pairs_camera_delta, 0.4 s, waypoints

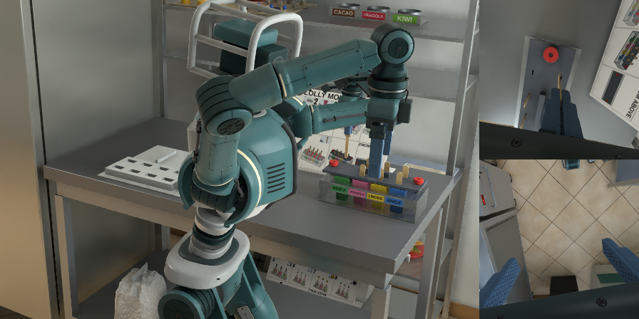R 251 -1 1219, -2 93 37, 33 -34 88, 110. L 350 -94 2190, -2 93 36, 49 -31 82, 1. Base. Camera 930, 2 -93 -36

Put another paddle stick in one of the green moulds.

R: position x=+0 y=+0 z=+0 | L: position x=+19 y=+18 z=+5 rotation rx=+0.3 ry=+0.5 rz=-0.1 grip=-1 | base forward=-1 left=+0 turn_left=+0.0
